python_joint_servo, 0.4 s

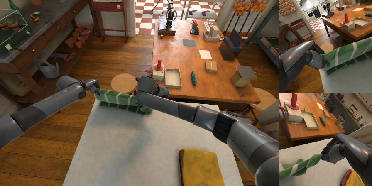R joints 43 25 -66 81 19 -100 121, 583 -117 929, -2 -1 -100, 49 -87 0, 0, tips 13 36 124, 24 50 125, 6 54 125, -13 48 121. L joints 27 55 -48 89 55 -33 32, 627 252 932, -2 -27 -96, -99 15 -2, 0, tips 16 -37 125, 24 -52 125, 6 -54 127, -13 -47 121. Torso joints 820. Base. Head 0 52. Camera 126 0 1568, 62 0 -79, 0 -100 0
right.servo_j([0.752, 0.428, -1.157, 1.413, 0.338, -1.745, 2.115])
right.gripper.move(0.000)
right.move_thumb(0.013, 0.036, 0.124)
right.move_index(0.024, 0.050, 0.125)
right.move_middle(0.006, 0.054, 0.125)
right.move_ring(-0.013, 0.048, 0.121)
left.servo_j([0.477, 0.960, -0.835, 1.549, 0.952, -0.582, 0.565])
left.gripper.move(0.000)
left.move_thumb(0.016, -0.037, 0.125)
left.move_index(0.024, -0.052, 0.125)
left.move_middle(0.006, -0.054, 0.127)
left.move_ring(-0.013, -0.047, 0.121)
torso.move(0.820)
base.move(0.000, 0.000, 0.000)
head.move(-0.001, 0.906)

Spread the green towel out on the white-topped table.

right.servo_j([0.663, 0.408, -1.202, 1.445, 0.296, -1.785, 2.254])
right.move_thumb(0.019, 0.056, 0.118)
right.move_index(0.023, 0.039, 0.120)
right.move_middle(0.006, 0.047, 0.122)
right.move_ring(-0.012, 0.048, 0.121)
left.servo_j([0.328, 0.978, -0.821, 1.614, 0.834, -0.497, 0.607])
left.move_thumb(0.018, -0.058, 0.117)
left.move_index(0.023, -0.040, 0.121)
left.move_middle(0.006, -0.045, 0.122)
left.move_ring(-0.012, -0.047, 0.121)
head.move(0.001, 0.906)
